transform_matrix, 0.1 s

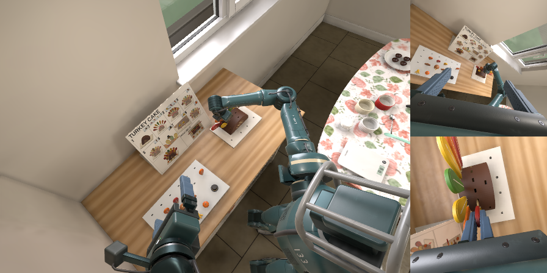R 334 -569 143, -21 -26 -94, -75 66 -1, 8. L 449 -24 651, 22 -74 -63, -51 -64 57, 110. Base. Camera 338 65 1114, 9 -47 -88, -100 -4 -8
right matrix: -0.623 -0.753 -0.213 0.334 -0.707 0.659 -0.257 -0.569 0.334 -0.009 -0.943 0.143; gripper: 0.008
left matrix: 0.832 -0.507 0.224 0.449 -0.194 -0.645 -0.740 -0.024 0.520 0.572 -0.635 0.651; gripper: 0.110
base: 0.000 0.000 0.000

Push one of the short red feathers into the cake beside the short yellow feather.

right matrix: -0.623 -0.752 -0.213 0.333 -0.707 0.659 -0.257 -0.570 0.334 -0.010 -0.943 0.140; gripper: 0.006
left matrix: 0.832 -0.507 0.224 0.449 -0.194 -0.645 -0.740 -0.024 0.519 0.572 -0.635 0.651
